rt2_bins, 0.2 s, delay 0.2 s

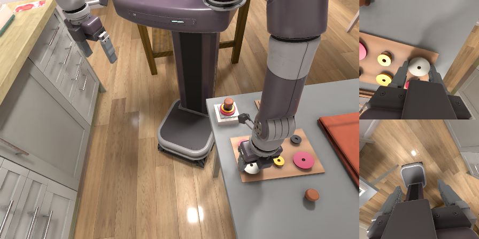R 320 -142 232, 0 0 -100, 0 -100 0, 94. L 411 413 26, 0 1 -100, 57 -82 0, 55. Base. Camera 679 350 605, -48 -30 -82, -41 91 -10

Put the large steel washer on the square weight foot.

0 128 128 128 128 128 128 0 113 129 149 128 128 128 134 128 128 128
